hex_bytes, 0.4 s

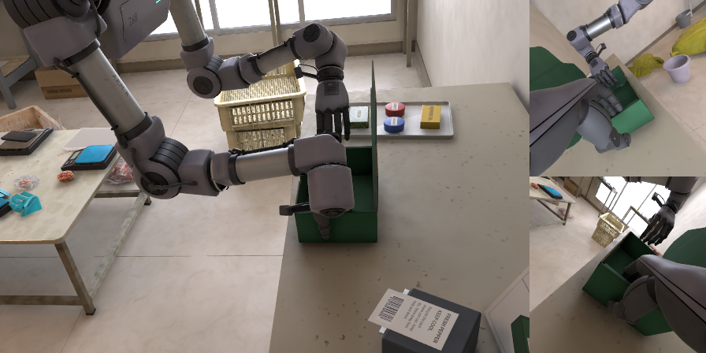R 40 680 825, 1 99 11, 7 -11 99, 20, tips 17 33 123, 22 68 125, 5 68 124, -13 67 121, -32 64 109. L 71 623 1093, -2 98 -19, 12 19 97, 43, tips 15 -18 124, 23 -75 125, 5 -77 126, -13 -76 122, -34 -76 109. Base. Camera 1512, -7 54 84, 99 13 0

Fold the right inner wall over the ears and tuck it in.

7F97FC7CE6248117FCF8880C8207E07F37D97E08007EF7F78027E17FD8047EC8018008008008008008008D4800800800800800800800800800800800800800800800800800800
